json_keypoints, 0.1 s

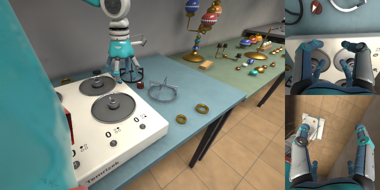R 303 -369 347, 1 1 -100, -49 -87 -1, 126, tips 0 -73 123, 72 0 123, 0 72 123, -72 0 123. L 325 429 121, -1 0 -100, 64 -77 0, 60, tips 0 37 123, 36 0 123, 0 -36 123, -36 0 123. Base. Head 52 38. Camera 129 68 343, 49 62 -61, 78 -62 0
{"right": {"points": [302.1, -369.4, 467.2, 339.5, -305.2, 348.0, 267.4, -432.3, 346.5], "thumb": [0.0, -72.6, 123.2], "index": [72.4, 0.0, 123.3], "middle": [0.0, 72.4, 123.3], "ring": [-72.4, 0.0, 123.3]}, "left": {"points": [326.3, 429.0, 240.5, 351.0, 398.0, 120.4, 299.9, 459.2, 120.6], "thumb": [0.0, 36.8, 123.3], "index": [36.5, 0.0, 122.8], "middle": [0.0, -36.4, 122.6], "ring": [-36.5, 0.0, 122.7]}, "base": [0.0, 0.0, 0.000], "head": [0.902, 0.659]}

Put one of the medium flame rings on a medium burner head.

{"right": {"points": [302.2, -369.4, 467.2, 339.6, -305.2, 348.0, 267.5, -432.2, 346.5]}, "left": {"points": [359.7, 390.3, 234.8, 384.9, 359.0, 114.8, 333.2, 420.9, 114.9], "index": [36.6, 0.0, 122.8], "middle": [0.0, -37.3, 123.5], "ring": [-36.2, 0.0, 122.6]}, "base": [-0.2, 0.0, 0.000], "head": [0.900, 0.658]}
